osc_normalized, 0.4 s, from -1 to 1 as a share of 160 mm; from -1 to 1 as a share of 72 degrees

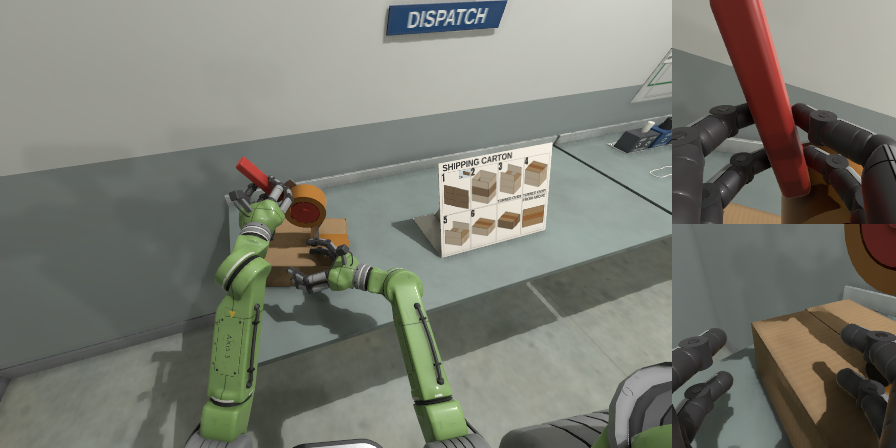R 526 49 141, 47 86 -18, 88 -48 0, 81, tips 19 -48 147, 18 49 147, -18 49 146, -18 -49 146. L 638 117 297, 100 -8 -1, -7 -93 35, 17, tips 19 11 145, 18 -22 147, -18 -11 145, -18 21 147. Base. Camera 112 -6 698, 70 -5 -72, -7 -100 0

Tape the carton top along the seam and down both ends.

[-0.038, -0.591, 0.010, 0.000, 0.000, 0.000, -0.28, 0.000, 0.000, 0.000, 0.000, 0.000, 0.000, 0.000, 0.000, 0.000, 0.000, 0.000, 0.000, 0.028, 0.489, -0.095, -0.100, 0.003, -0.001, 0.97, 0.000, 0.000, 0.000, 0.000, 0.000, 0.000, 0.000, -0.007, 0.011, 0.000, 0.000, 0.000, 0.000, 0.000, 0.000]
